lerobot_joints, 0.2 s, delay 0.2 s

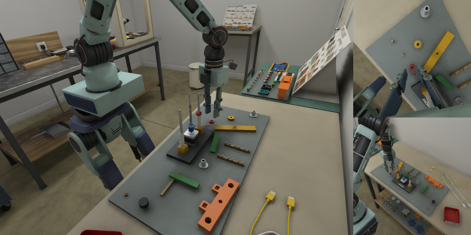R joints 9 36 37 112 -31 43 -23, 452 156 69, -1 -1 -100, 94 -35 0, 34. Torso joints 399. Base. Camera 714 -480 475, -48 70 -53, 85 53 -7
{"j1.pos": 9.1, "j2.pos": 35.8, "j3.pos": 36.8, "j4.pos": 112.3, "j5.pos": -31.5, "j6.pos": 42.6, "j7.pos": -22.7, "grip.pos": 25, "t1.pos": 398.7, "forward.pos": 0.0, "left.pos": 0.0, "turn_left.pos": 0.0}

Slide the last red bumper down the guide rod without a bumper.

{"j1.pos": 8.4, "j2.pos": 36.8, "j3.pos": 35.8, "j4.pos": 112.8, "j5.pos": -32.6, "j6.pos": 40.7, "j7.pos": -22.0, "grip.pos": 25, "t1.pos": 398.7, "forward.pos": -0.1, "left.pos": -0.1, "turn_left.pos": 0.0}
